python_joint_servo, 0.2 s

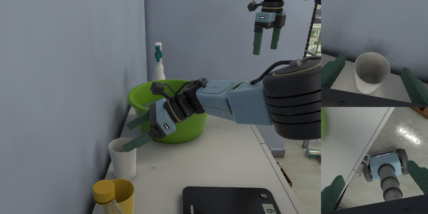R joints 99 6 -85 85 -81 96 -100, 420 41 1140, 0 0 -100, 0 -100 0, 110. L joints 52 77 -74 102 13 -69 -80, 483 586 990, 56 66 -51, 77 -64 1, 98. Torso joints 356. Camera -11 919 1345, 68 -60 -42, -67 -74 -2
right.servo_j([1.737, 0.110, -1.488, 1.487, -1.414, 1.683, -1.749])
right.gripper.move(0.110)
left.servo_j([0.900, 1.341, -1.287, 1.781, 0.230, -1.201, -1.388])
left.gripper.move(0.098)
torso.move(0.356)

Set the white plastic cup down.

left.servo_j([0.930, 1.389, -1.257, 1.890, 0.279, -1.277, -1.426])
